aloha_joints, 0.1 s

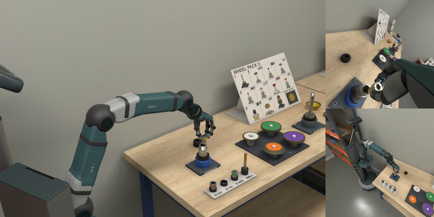R joints 22 17 86 40 0, 625 -207 161, 0 0 -100, 93 -36 0, 19, tips 15 29 124, 21 63 125, 4 63 125. Torso joints 475. Base. Camera -699 -903 1025, 74 50 -44, 54 -84 -5
[0.377, 0.296, 1.498, 0.703, -0.005, 0.20, 0.015, 0.029, 0.124, 0.021, 0.063, 0.125, 0.004, 0.063, 0.125, 0.475, 0.000, 0.000, 0.000]

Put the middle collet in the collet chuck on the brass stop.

[0.362, 0.300, 1.501, 0.694, -0.001, 0.04, 0.016, 0.041, 0.120, 0.021, 0.054, 0.123, 0.004, 0.059, 0.124, 0.475, 0.000, 0.000, 0.000]
